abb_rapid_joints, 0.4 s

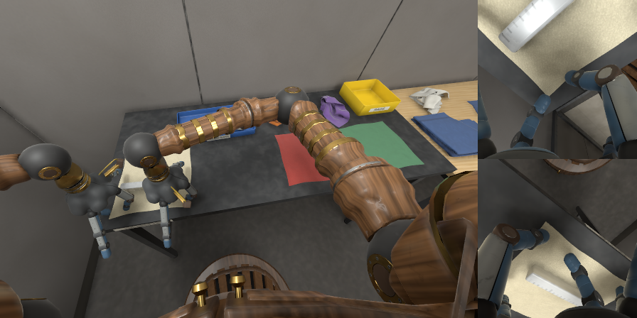R joints 5 78 -92 118 78 -94 30, 404 160 38, 0 0 -100, 13 99 0, 40, tips 0 -30 179, 146 0 158, 0 29 179, -146 0 158. L joints 83 102 -109 143 -98 70 -25, 407 366 36, 0 0 -100, 9 -100 0, 40, tips 0 30 179, 146 0 157, 0 -30 179, -146 0 157. Torso joints 268. Base. Head -10 54. Camera 107 -9 653, 58 -10 -81, -17 -99 0
T_ROB_R: MoveAbsJ [5.3,78.0,-91.7,117.8,78.4,-94.0,29.7], vmax, fine, tool0;
T_ROB_R: g_MoveTo 40.0;
T_ROB_R: Set_thumb [0.0,-30.2,179.2];
T_ROB_R: Set_index [145.5,0.3,158.0];
T_ROB_R: Set_middle [-0.1,29.4,178.9];
T_ROB_R: Set_ring [-145.5,0.2,157.8];
T_ROB_L: MoveAbsJ [82.9,101.5,-108.9,142.8,-98.1,69.6,-25.3], vmax, fine, tool0;
T_ROB_L: g_MoveTo 39.6;
T_ROB_L: Set_thumb [0.0,29.6,178.9];
T_ROB_L: Set_index [146.2,-0.1,157.4];
T_ROB_L: Set_middle [-0.2,-29.6,178.8];
T_ROB_L: Set_ring [-146.5,0.1,157.2];
Set_torso [267.9];
Set_base [0.0,0.0,0.0];
Set_head [-9.9,54.0];

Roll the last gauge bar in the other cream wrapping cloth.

T_ROB_R: MoveAbsJ [5.1,77.8,-91.7,117.6,78.1,-93.9,29.8], vmax, fine, tool0;
T_ROB_R: g_MoveTo 40.2;
T_ROB_R: Set_thumb [0.0,-30.9,179.0];
T_ROB_R: Set_index [145.6,0.3,157.9];
T_ROB_R: Set_middle [-0.1,29.2,178.8];
T_ROB_R: Set_ring [-145.8,0.3,157.5];
T_ROB_L: MoveAbsJ [83.1,101.5,-109.0,142.8,-98.2,69.5,-25.1], vmax, fine, tool0;
T_ROB_L: g_MoveTo 39.7;
T_ROB_L: Set_index [146.3,-0.1,157.6];
T_ROB_L: Set_middle [-0.3,-29.5,178.8];
T_ROB_L: Set_ring [-146.5,0.1,157.4];
Set_base [0.0,0.1,0.0];
